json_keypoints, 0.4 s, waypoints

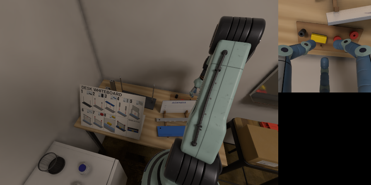R 183 -500 159, 0 0 -100, 98 18 0, 39, tips 0 -28 147, 24 14 146, -24 14 146. Base. Camera 28 158 805, 50 -44 -75, -66 -75 0
{"arm": {"points": [182.8, -500.3, 279.1, 153.6, -505.3, 159.1, 211.7, -494.4, 159.0], "thumb": [0.0, -27.9, 146.7], "index": [23.8, 13.8, 146.5], "middle": [-23.6, 13.8, 146.5]}, "base": [0.0, 0.0, 0.000]}

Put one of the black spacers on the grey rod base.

{"arm": {"points": [121.8, -559.3, 201.8, 91.9, -565.0, 81.9, 151.3, -554.9, 81.7], "thumb": [0.0, -27.8, 147.0], "index": [24.4, 14.3, 146.7], "middle": [-24.3, 14.2, 146.7]}, "base": [-0.1, 0.0, 0.000]}
